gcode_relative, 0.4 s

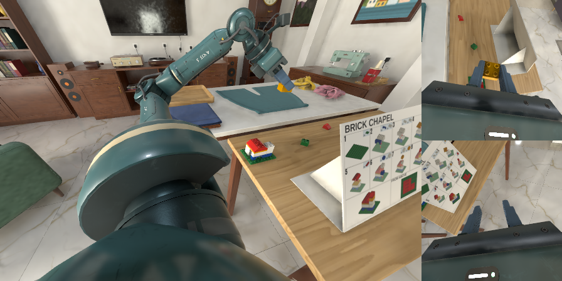R 493 -283 1117, 66 38 -65, 50 -87 -1, 45. L 434 412 1079, 71 -27 -65, -35 -94 0, 30. Base. Head 69 37. Camera 61 81 1200, 29 74 -61, 93 -36 0

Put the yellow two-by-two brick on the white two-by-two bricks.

T2 G91 G1 X9.4 Y3.2 Z-44.8 A-0.2 B-0.4 C4.7 S18.3
